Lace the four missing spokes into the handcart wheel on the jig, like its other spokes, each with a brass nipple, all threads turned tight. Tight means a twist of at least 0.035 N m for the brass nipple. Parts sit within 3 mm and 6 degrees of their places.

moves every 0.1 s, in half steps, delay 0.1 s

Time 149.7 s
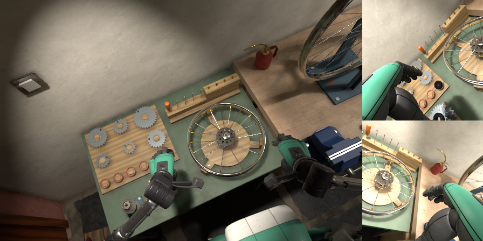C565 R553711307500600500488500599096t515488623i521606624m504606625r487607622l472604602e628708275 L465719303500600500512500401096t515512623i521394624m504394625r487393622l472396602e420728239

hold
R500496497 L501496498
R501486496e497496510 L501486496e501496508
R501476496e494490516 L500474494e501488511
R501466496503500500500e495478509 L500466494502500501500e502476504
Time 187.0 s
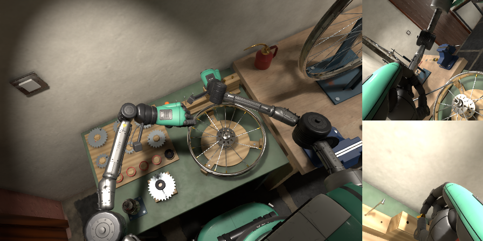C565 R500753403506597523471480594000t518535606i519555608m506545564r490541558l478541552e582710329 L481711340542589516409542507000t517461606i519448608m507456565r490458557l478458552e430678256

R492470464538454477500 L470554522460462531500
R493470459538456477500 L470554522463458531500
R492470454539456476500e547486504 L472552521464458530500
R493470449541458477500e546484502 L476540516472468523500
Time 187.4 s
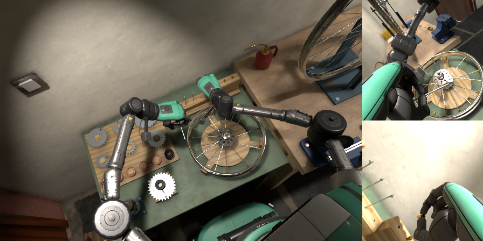C565 R498745396508583555433463564000t518535606i519555608m506545564r490541558l478541552e593710330 L472725344515598490406511468000t517461606i519448608m507456565r490458557l478458552e435674262

R494472445541458477500e543488500 L484528510483478517500
R493474438544460477500e541490498 L493514505492488509500
R492476433545462478500
R492476427545462481500
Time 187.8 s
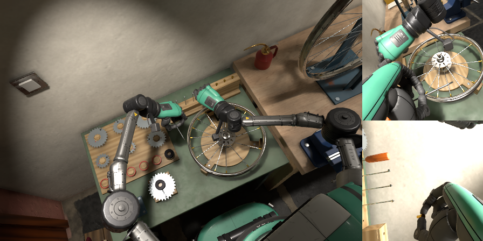C565 R496739386501564577413462532000t518535606i519555608m506545564r490541558l478541552e602707330 L468731346505597477413493451000t517461606i519448608m507456565r490458557l478458552e439673266

R493476423547462482500
R494480415550464485500
R494482408551464486500e528502492
R493482401552466489500e525502492
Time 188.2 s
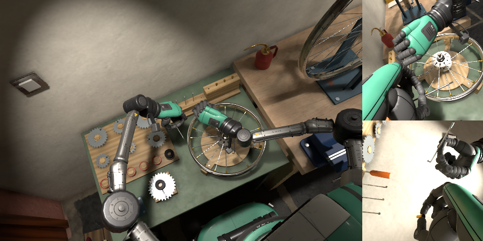C565 R493732368480529593405472488000t518535606i519555608m506545564r490541558l478541552e610707329 L468731346505597477413493451000t517461606i519448608m507456565r490458557l478458552e439673266

R492480396553466493500e521506491
R492484390554466496500e515510492
R492488390549466498500e511512494
R493490413538474499500e507510495
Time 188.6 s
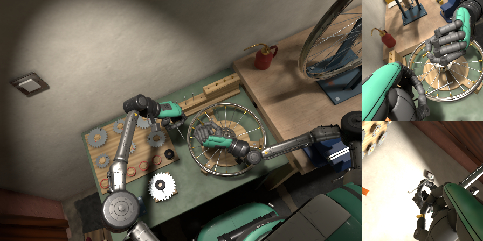C565 R491727348459498591410487459000t518535606i519555608m506545564r490541558l478541552e614708327 L468731346505597477413493451000t517461606i519448608m507456565r490458557l478458552e439672266

R494492442526482501500e501506498
R496496470514490502500
hold
hold
